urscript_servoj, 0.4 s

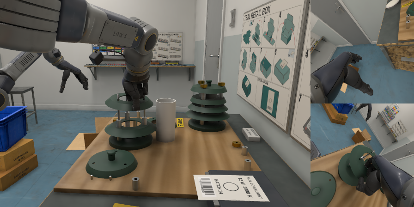R joints 80 77 -99 103 101 -55 -55, 427 -254 134, 10 -3 -99, 37 93 1, 11, tips 17 28 106, 18 64 108, 6 43 73, -10 41 65, -22 39 59. L joints 17 9 1 119 11 -92 -14, 435 273 119, 0 0 -100, -100 0 0, 96, tips 15 12 123, 21 -106 124, 4 -106 125, -13 -107 122, -28 -104 102. Torso joints 588. Base. Camera 67 -813 321, 60 76 -25, 79 -62 0
servoj([1.3886, 1.3471, -1.7222, 1.7955, 1.7703, -0.9609, -0.9607]) # right
rq_move(227) # right
set_thumb([0.017, 0.028, 0.106]) # right
set_index([0.018, 0.064, 0.108]) # right
set_middle([0.006, 0.043, 0.073]) # right
set_ring([-0.010, 0.041, 0.065]) # right
set_little([-0.022, 0.039, 0.059]) # right
servoj([0.2989, 0.1543, 0.0186, 2.0687, 0.1863, -1.6013, -0.2527]) # left
rq_move(0) # left
set_thumb([0.015, 0.012, 0.123]) # left
set_index([0.021, -0.106, 0.124]) # left
set_middle([0.004, -0.106, 0.125]) # left
set_ring([-0.013, -0.107, 0.122]) # left
set_little([-0.028, -0.104, 0.102]) # left
set_torso([0.588])
set_base([0.000, 0.000, 0.0000])

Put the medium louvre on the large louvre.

servoj([1.3947, 1.2333, -1.8088, 1.7286, 1.6901, -0.9061, -1.0366]) # right
set_index([0.018, 0.062, 0.107]) # right
set_middle([0.006, 0.043, 0.072]) # right
set_ring([-0.010, 0.041, 0.064]) # right
set_little([-0.021, 0.039, 0.059]) # right
